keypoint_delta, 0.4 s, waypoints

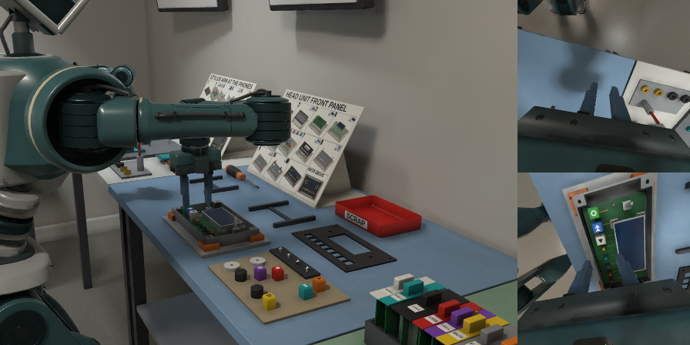R -146 422 1245, 0 100 0, 89 0 46, 44. L -384 377 1599, 0 100 -1, -47 0 88, 23. Base. Camera 507, 0 27 96, 100 0 0

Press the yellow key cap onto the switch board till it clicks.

R568499349499499496497500500 L500500500500500499500500499 B500500500
